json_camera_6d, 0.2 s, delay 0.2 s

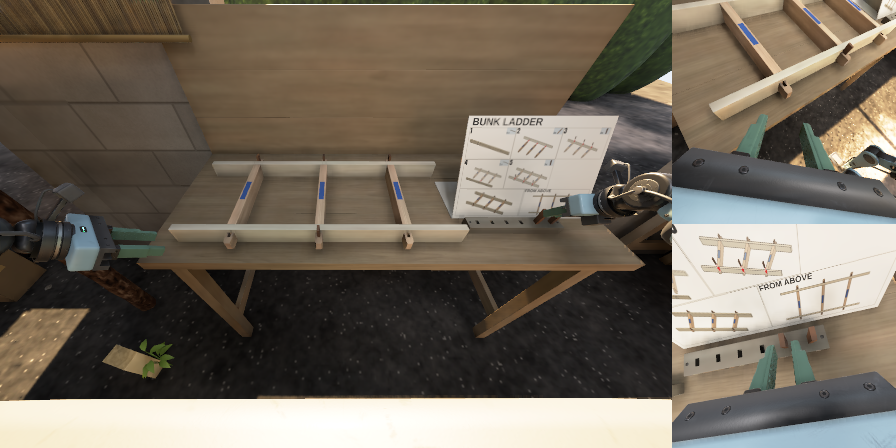R 607 -30 622, 0 13 99, 100 0 0, 21. L -395 41 483, 51 11 86, 70 52 -48, 46. Base. Head 0 48. Camera 530, 0 -67 -74
{"right": {"position": [0.607, -0.030, 0.622], "rotation": [-0.002, -0.991, 0.131, 1.000, -0.003, -0.003], "gripper": 0.021}, "left": {"position": [-0.395, 0.041, 0.483], "rotation": [0.500, -0.846, -0.188, 0.704, 0.523, -0.481], "gripper": 0.046}, "base": [0.000, 0.000, 0.000], "head": [-0.002, 0.839]}

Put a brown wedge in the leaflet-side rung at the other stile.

{"right": {"position": [0.606, -0.032, 0.650], "rotation": [0.004, -0.990, 0.139, 1.000, 0.002, -0.010], "gripper": 0.021}, "left": {"position": [-0.395, 0.042, 0.483], "rotation": [0.500, -0.846, -0.187, 0.704, 0.522, -0.482], "gripper": 0.046}, "base": [0.000, 0.000, 0.000], "head": [-0.003, 0.839]}
